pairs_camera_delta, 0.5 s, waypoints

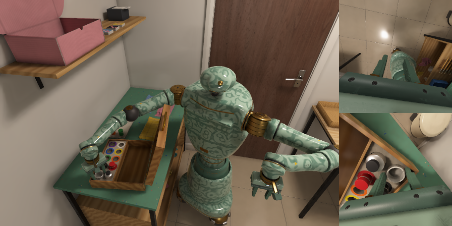R -385 333 1069, 2 79 61, -71 44 -55, 51. L 394 354 851, 2 80 60, -96 -15 23, 41. Base. Camera 1750, -2 -80 -60

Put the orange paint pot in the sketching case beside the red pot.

R: position x=+0 y=-24 z=-13 rotation rx=+0.0 ry=+0.4 rz=+0.3 grip=+1 | L: position x=+0 y=+0 z=+0 | base forward=+0 left=+0 turn_left=+0.0
